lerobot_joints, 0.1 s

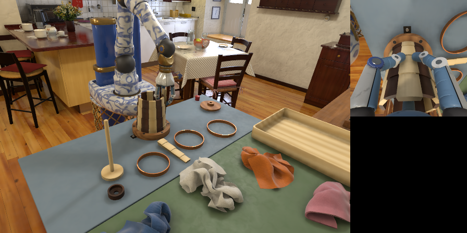R joints 15 6 20 127 -8 47 41, 396 12 132, 2 -6 -100, 86 -51 5, 16, tips 0 -15 146, 14 8 147, -15 8 147. Torso joints 482. Base. Camera 1162 -596 598, -65 58 -49, 65 76 4
{"j1.pos": 14.7, "j2.pos": 5.8, "j3.pos": 20.4, "j4.pos": 126.8, "j5.pos": -7.6, "j6.pos": 47.2, "j7.pos": 41.3, "grip.pos": 11, "thumb_x.pos": 0.0, "thumb_y.pos": -15.5, "thumb_z.pos": 146.5, "index_x.pos": 13.7, "index_y.pos": 7.8, "index_z.pos": 147.2, "middle_x.pos": -14.6, "middle_y.pos": 8.3, "middle_z.pos": 146.7, "t1.pos": 481.6, "forward.pos": 0.0, "left.pos": 0.0, "turn_left.pos": 0.0}

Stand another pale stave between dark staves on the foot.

{"j1.pos": 14.6, "j2.pos": 6.1, "j3.pos": 20.4, "j4.pos": 126.7, "j5.pos": -7.6, "j6.pos": 47.2, "j7.pos": 41.4, "grip.pos": 1, "thumb_x.pos": 0.0, "thumb_y.pos": -11.8, "thumb_z.pos": 144.8, "index_x.pos": 7.5, "index_y.pos": 8.6, "index_z.pos": 145.2, "middle_x.pos": -1.8, "middle_y.pos": 0.7, "middle_z.pos": 140.2, "t1.pos": 481.6, "forward.pos": 0.0, "left.pos": 0.1, "turn_left.pos": 0.0}
